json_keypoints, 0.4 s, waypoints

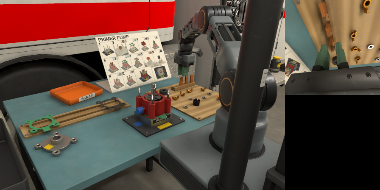R 606 -233 87, 0 1 -100, -99 -12 0, 19. Base. Camera -316 538 466, 80 -46 -39, -49 -87 1
{"arm": {"points": [605.3, -233.4, 207.2, 624.8, -230.4, 87.2, 586.3, -235.2, 87.1]}, "base": [0.0, 0.0, 0.000]}

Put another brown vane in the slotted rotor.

{"arm": {"points": [607.6, -235.0, 187.9, 627.5, -232.4, 68.0, 589.1, -237.2, 67.8]}}
